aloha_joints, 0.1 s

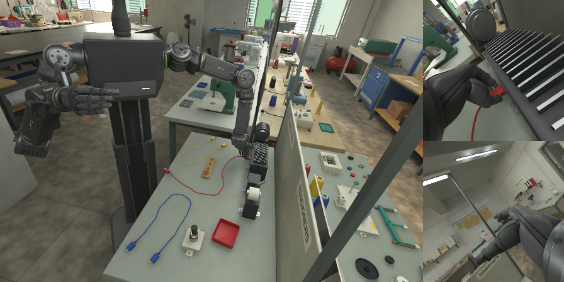R joints 19 27 -8 137 49 -40 76, 465 -79 594, 21 98 2, 92 -20 33, 81, tips 13 -10 103, 18 89 104, 3 90 105, -11 90 102, -24 88 86. L joints 51 73 -121 86 -128 62 7, 201 573 57, 9 17 -98, 75 -66 -5, 13, tips 13 -26 105, 17 -52 106, 3 -52 106, -11 -45 102, -23 -46 92. Torso joints 901. Base. Camera 1001 -85 798, -74 39 -54, 42 90 8
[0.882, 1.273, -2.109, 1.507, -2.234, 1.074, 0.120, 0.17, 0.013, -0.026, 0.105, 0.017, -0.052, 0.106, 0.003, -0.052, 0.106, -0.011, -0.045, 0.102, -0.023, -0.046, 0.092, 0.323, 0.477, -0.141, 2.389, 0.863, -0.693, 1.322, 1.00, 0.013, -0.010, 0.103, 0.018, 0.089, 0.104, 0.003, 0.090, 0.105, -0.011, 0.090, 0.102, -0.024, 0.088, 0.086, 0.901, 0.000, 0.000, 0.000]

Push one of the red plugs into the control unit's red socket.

[0.882, 1.269, -2.108, 1.497, -2.231, 1.071, 0.114, 0.00, 0.020, -0.072, 0.072, 0.016, -0.022, 0.090, 0.004, -0.036, 0.098, -0.009, -0.039, 0.099, -0.023, -0.045, 0.092, 0.325, 0.476, -0.143, 2.386, 0.863, -0.693, 1.321, 1.00, 0.013, -0.010, 0.103, 0.018, 0.089, 0.104, 0.003, 0.090, 0.105, -0.011, 0.090, 0.102, -0.024, 0.088, 0.086, 0.901, 0.000, 0.000, 0.000]
